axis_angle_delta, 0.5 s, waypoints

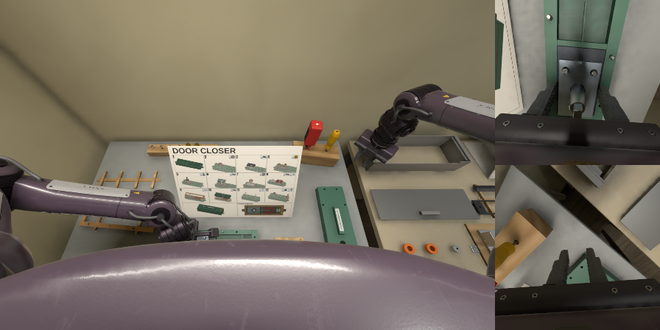R 496 -419 143, 0 0 -100, -71 -71 -1, 26. L 225 180 45, 0 0 -100, -100 0 0, 63. Base. Head 0 60. Camera 122 -1 768, 50 0 -87, 0 -100 0

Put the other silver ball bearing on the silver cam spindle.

right position: 0.0 0.0 0.0
left position: 0.0 0.1 1.5; rotation: -1.00 -0.05 0.03 0.2; gripper: 6.3
base: 0.0 0.0 0.0
head: 0.0 -0.1
